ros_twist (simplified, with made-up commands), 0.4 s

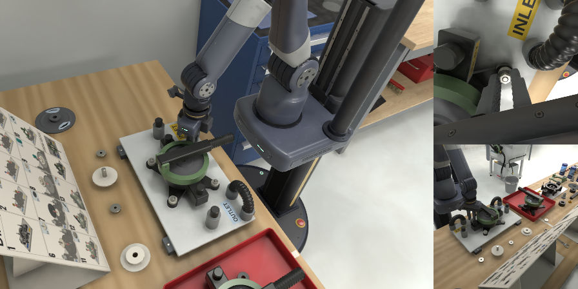R 370 6 34, 0 0 -100, -81 -58 0, 17. Base. Camera 709 546 740, -42 -53 -74, -86 50 13

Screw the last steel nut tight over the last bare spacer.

twist: {linear: {x: -0.001, y: 0.001, z: 0.000}, angular: {x: 0.00, y: -0.01, z: 1.39}}
gripper: {position: 0.009}
cmd_vel: {linear: {x: 0.000, y: 0.000}, angular: {z: 0.000}}
